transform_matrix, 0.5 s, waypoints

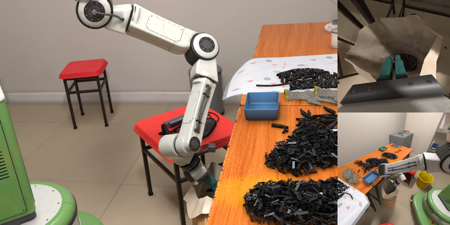R 558 -270 506, 55 -10 -83, -19 -98 -1, 13. Camera -49 -1388 1370, 35 84 -41, 89 -43 -11
matrix: 0.810 -0.194 0.553 0.558 -0.164 -0.981 -0.104 -0.270 0.563 -0.006 -0.827 0.506; gripper: 0.013

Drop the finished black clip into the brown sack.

matrix: 0.812 -0.191 0.552 0.559 -0.161 -0.982 -0.103 -0.270 0.562 -0.005 -0.827 0.503; gripper: 0.053
